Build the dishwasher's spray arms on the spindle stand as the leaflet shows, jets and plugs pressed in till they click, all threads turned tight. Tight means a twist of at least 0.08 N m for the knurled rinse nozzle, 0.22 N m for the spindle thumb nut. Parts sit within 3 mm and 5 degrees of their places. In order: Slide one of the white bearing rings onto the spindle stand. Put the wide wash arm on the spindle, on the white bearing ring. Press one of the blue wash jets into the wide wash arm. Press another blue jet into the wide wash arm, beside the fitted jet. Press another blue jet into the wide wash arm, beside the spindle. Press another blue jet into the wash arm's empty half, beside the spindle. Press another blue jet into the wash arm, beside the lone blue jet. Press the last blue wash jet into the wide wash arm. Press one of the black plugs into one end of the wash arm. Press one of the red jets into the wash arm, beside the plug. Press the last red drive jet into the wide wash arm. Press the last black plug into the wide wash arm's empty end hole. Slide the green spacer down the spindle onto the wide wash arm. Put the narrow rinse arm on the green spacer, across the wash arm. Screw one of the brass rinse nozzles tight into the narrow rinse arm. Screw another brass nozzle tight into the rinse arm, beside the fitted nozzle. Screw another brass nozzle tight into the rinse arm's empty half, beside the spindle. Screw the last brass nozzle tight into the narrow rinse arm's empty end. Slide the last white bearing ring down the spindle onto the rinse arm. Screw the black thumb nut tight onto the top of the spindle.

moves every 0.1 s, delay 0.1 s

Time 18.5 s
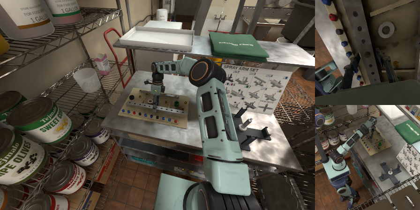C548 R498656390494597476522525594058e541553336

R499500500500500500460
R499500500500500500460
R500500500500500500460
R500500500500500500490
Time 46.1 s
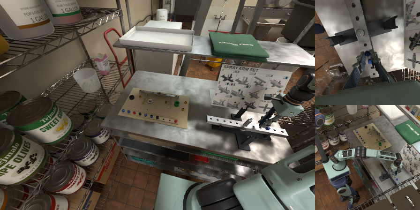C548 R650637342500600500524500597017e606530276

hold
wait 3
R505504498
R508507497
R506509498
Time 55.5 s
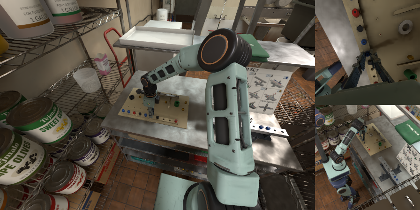C548 R491651371500600501523499597017e540529321

R534484494
R546490492
R552490491
R552490490
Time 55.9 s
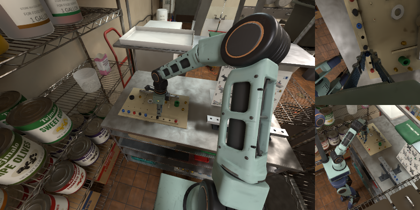C548 R507644369500600501523499597017e548521314

R551490491
R552490491
R552490491
R553490491
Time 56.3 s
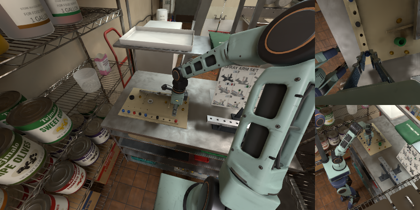C548 R530639364499600501523500597017e559515303

R553490491
R552490491e520494479
R553490491
R553490491
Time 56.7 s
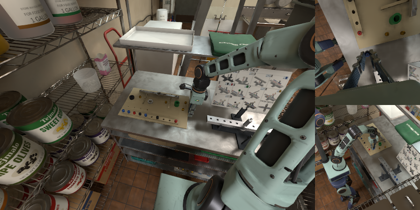C548 R553635360499600500523500597017e568512293

R552490491
R551489491
R552489491500501499500
R552490491
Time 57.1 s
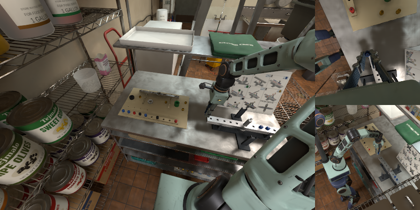C548 R576630356499600500523500597017e575510284

R553490491
R553490491
R552490491
R551490491e518508490
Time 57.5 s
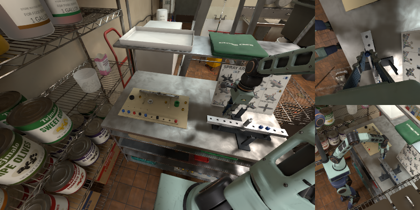C548 R599625352499600500524500597017e581511278

R552490491
R553490491
R552491491
R549498492
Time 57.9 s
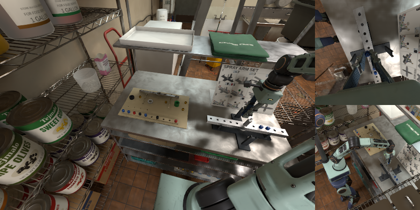C548 R623621348499600500524500597017e589515274

R545508492
R533526494
R520539497
R510536499
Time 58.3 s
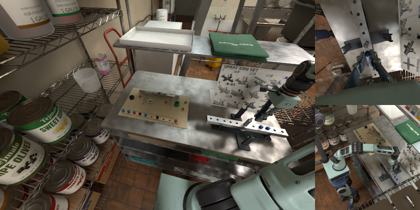C548 R640628345499600500524500597017e598522275

R505524500
R502510500
hold
R500500500
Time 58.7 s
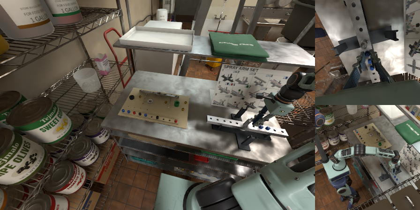C548 R642637344500600500524500597017e602527277

hold
hold
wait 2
R504504498
R508508497
